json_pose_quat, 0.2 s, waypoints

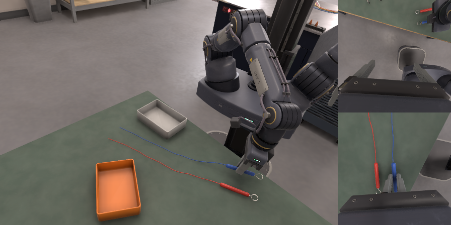R 496 148 39, 9 -16 -98, -95 -31 -3, 11. L 321 332 266, 0 0 -100, 0 -100 0, 110. Camera 1031 216 630, -64 -42 -64, -60 79 8
{"right": {"position": [0.496, 0.148, 0.039], "rotation": [0.041, 0.804, -0.588, 0.083], "gripper": 0.011}, "left": {"position": [0.321, 0.332, 0.266], "rotation": [0.001, 1.000, 0.000, -0.001], "gripper": 0.110}}

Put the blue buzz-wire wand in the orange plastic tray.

{"right": {"position": [0.506, 0.140, 0.073], "rotation": [0.015, 0.834, -0.538, 0.118], "gripper": 0.000}, "left": {"position": [0.321, 0.333, 0.266], "rotation": [0.000, 1.000, 0.000, 0.000]}}
